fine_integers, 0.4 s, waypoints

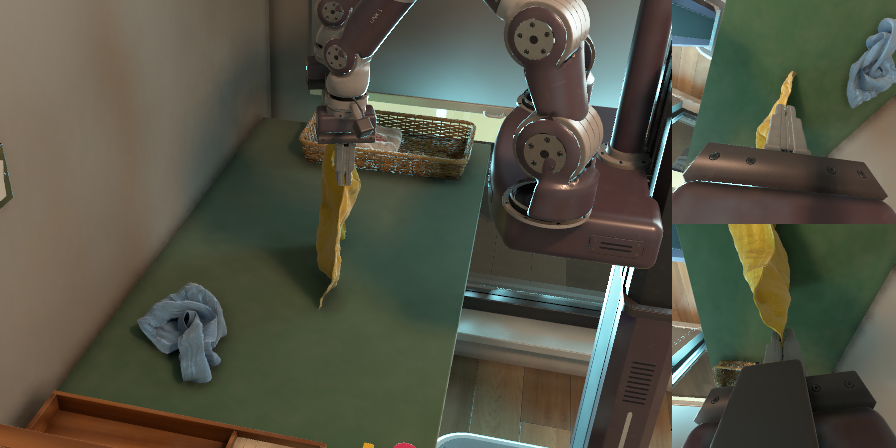R 470 -126 1060, 1 0 -100, 94 34 1, 6. L 396 80 1056, 0 0 -100, 94 34 0, 2. Base. Camera 127 1312 1744, 19 -83 -53, -97 -24 2
46970,-12595,106011,17960,25684,110,596,39587,7978,105630,18062,25687,51,195,0,0,0

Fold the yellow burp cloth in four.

46109,-12550,106210,17974,25662,123,308,38496,8217,105842,18050,25683,51,0,-2,4,2
